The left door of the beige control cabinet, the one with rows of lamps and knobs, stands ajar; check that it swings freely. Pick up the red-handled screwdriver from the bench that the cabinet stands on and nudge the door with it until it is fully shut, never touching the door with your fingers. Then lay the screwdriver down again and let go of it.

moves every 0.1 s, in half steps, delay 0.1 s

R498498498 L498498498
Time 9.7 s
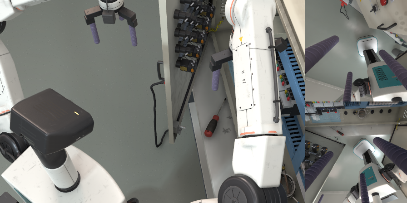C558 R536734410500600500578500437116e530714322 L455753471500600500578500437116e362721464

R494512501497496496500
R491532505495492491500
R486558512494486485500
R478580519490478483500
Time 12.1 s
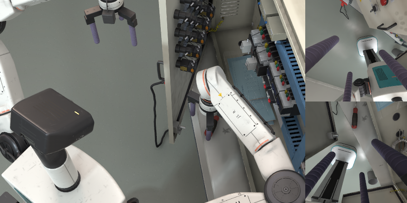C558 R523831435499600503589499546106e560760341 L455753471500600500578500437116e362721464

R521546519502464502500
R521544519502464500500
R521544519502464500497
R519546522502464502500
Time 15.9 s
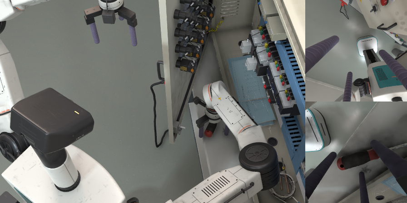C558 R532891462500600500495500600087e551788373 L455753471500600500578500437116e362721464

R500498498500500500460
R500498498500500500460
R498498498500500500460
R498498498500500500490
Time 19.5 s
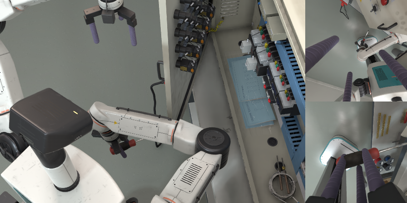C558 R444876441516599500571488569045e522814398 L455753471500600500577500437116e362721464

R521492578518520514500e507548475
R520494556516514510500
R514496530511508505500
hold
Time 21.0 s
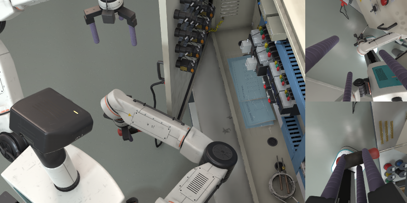C558 R452876453508599509580488559045e527821392 L455753471500600500578500437116e362721464

R538496485
R558496482498500500500
R570494478
R580494477498502502500
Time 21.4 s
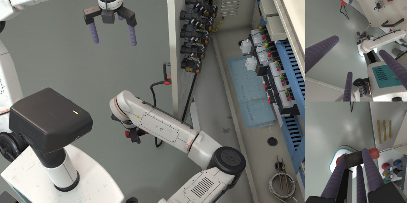C558 R460875450508599508579489561045e533820386 L454753471500600500578500437116e362721464

R582494479496502501500
R584496480496502501500
R583494485496502501500
R583494487496500501500
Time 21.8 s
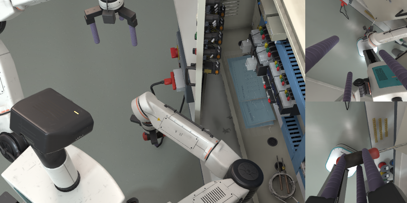C558 R477874446506600506579492561045e544819374 L455753471500600500577500437116e362721464

R583494488
R583494490498502500500
R582494495498502500500
R574494496498502500500
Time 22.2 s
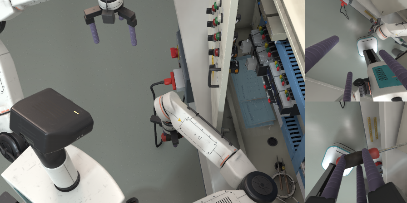C558 R495873443504600504578495562045e552816362 L454753471500600500578500437116e362721464

R562494497498502500500
R550496499
R540496500498500498500
R530496500
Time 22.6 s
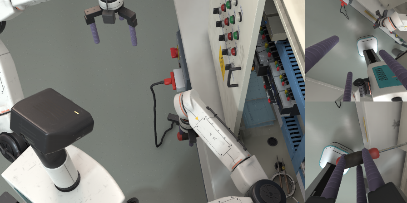C558 R510873443502600502579497562045e556813355 L455753471500600500578500437116e362721464

R520496499
R512498498500500500500
R512496498
R508498499
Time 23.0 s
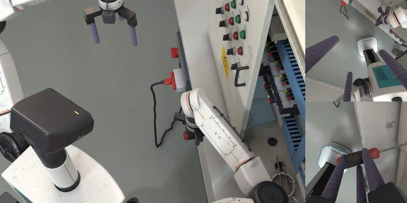C558 R514872443502600502578498562045e556813354 L455753471500600500578500437116e362721464

hold
R508500501
hold
R504500499
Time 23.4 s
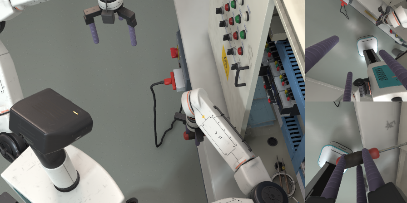C558 R514872443502600501578498562045e556813354 L454753471500600500578500437116e362721464

R488502500500496498500
R465504499500490498500
R451506499500478498500
R452508503500468498500
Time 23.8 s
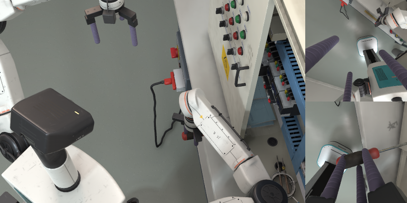C558 R511873443502600501576497565045e556813356 L455753471500600500577500437116e362721464

R458512506498466498500
R469512506498464498500
R479512507500464500500
R485512508500464500500
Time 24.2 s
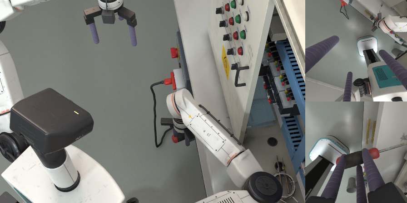C558 R502876445504600500557498582045e553812362 L454753471500600500578500437116e362721464

R495512509498464500500
R505510509498464500500
R522510513500464500500
R538508515500464500500
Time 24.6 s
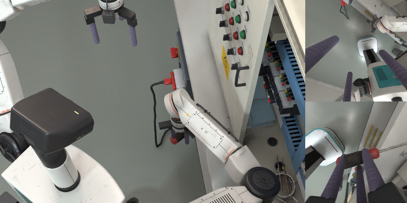C558 R501879447503600500532499595045e552811365 L455753471500600500578500437116e362721464

R565506517498466502500
R583508519498468502500
R592514520500470502500
R587522518502474502500
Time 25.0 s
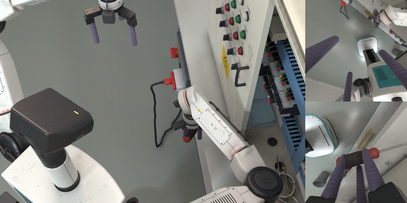C558 R514881451502600499506501600045e554807363 L455753471500600500578500437116e362721464

R566528513502482502500
R541532506500490500500
R520530501500494500500
R508520501
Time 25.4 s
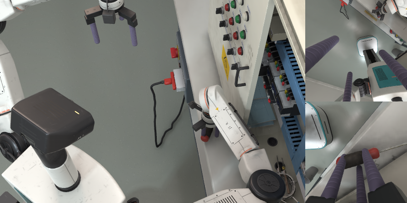C558 R529889455500600499491501600045e555809361 L455753471500600500578500437116e362721464

R502510500
hold
hold
hold
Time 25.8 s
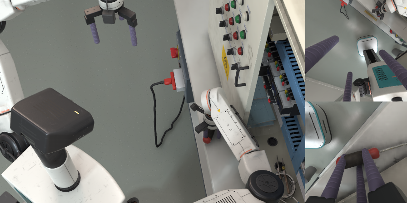C558 R530891455500600500491500600045e554809361 L455753471500600500578500437116e362721464

hold
hold
hold
R498496498
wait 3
R498498498502500500539
hold
R500498498
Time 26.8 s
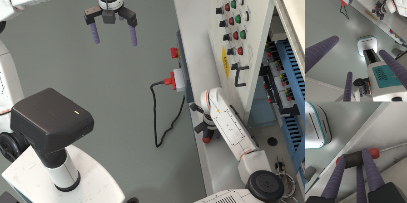C558 R530891455500600500491500600045e555809361 L455753471500600500578500437116e362721464

hold
hold
hold
R500486498
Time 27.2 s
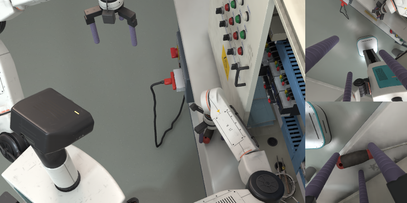C558 R530891455500600500491500600084e555810361 L455753471500600500578500437116e362721464

R498462498
R492436497e505478503
R481416497
R459418494
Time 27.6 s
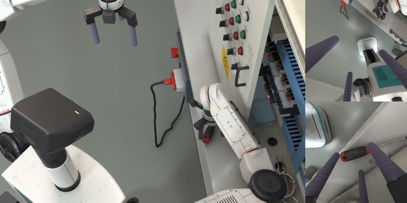C558 R528881455500600501491499600084e556806361 L455753471500600500578500437116e362721464

R430432493
R412450490
R406460489498500500500
R414468490
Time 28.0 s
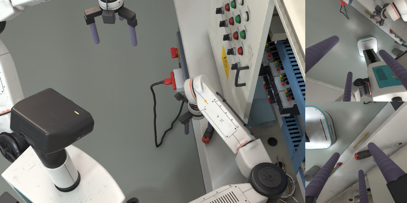C558 R513868453500600501491499600084e556800363 L455753471500600500578500437116e362721464

R430478491
R453486492
R479492495
hold
